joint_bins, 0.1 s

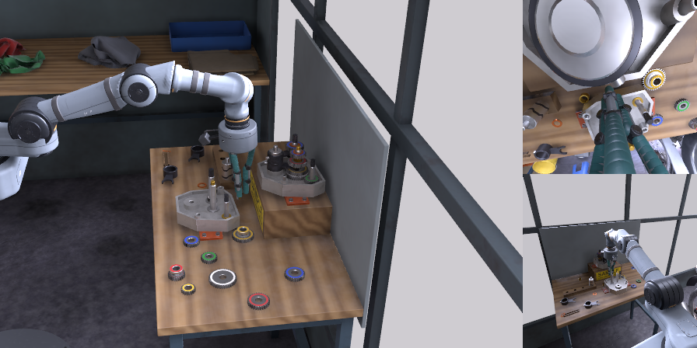R joints 11 -6 63 38 -26 90 -65, 736 -77 78, 6 0 -100, 55 -84 3, 12. Torso joints 760. Base. Camera 519 -1633 1020, 15 86 -49, 99 -16 2

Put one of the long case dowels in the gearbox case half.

128 123 115 145 130 123 135 13 128 128 128 128
